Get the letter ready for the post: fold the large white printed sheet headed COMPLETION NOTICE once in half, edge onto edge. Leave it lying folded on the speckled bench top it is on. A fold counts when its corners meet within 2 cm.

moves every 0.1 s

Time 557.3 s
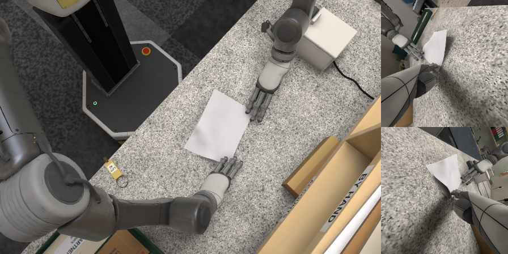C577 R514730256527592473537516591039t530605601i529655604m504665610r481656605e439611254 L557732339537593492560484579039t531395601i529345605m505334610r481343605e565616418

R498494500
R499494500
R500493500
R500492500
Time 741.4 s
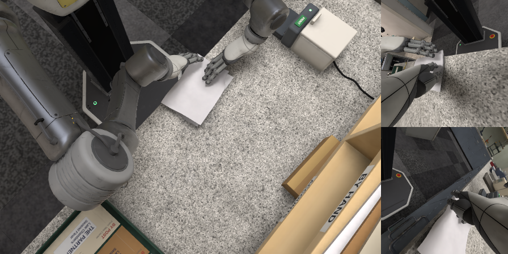C577 R482726340512594467545524586040t530605601i529655604m505665610r481656605e454621265 L532730354529591471595476518039t530395601i529345604m504334610r481344605e565609421

R499506500e499507501
R498505500e499505500
R498505500e499506501
R499504500e499504500
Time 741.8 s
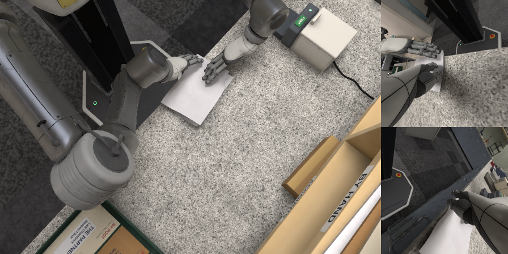C577 R482729340513594467545524586040t530605601i529655604m505665610r481656605e453623265 L532730354529591471595476518039t530395601i529345604m504334610r481344605e565609421

R499504500e499504500
R499504500e499504500
R499503500e499503500
R499503500e500501500
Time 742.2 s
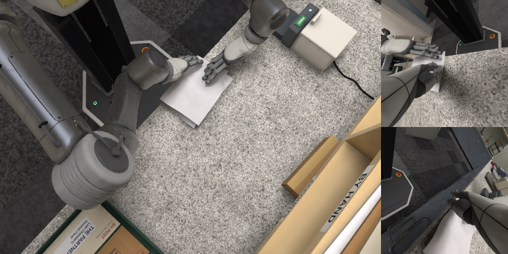C577 R482731340513594468545524586040t530605601i529655604m505666609r481656605e453625265 L532729354529591471595476518039t530395601i529345604m504334610r481344605e565609421

R499503500m500500501e500503501
R498503500e500503501
R498502500e500502501
R499501500e501500501
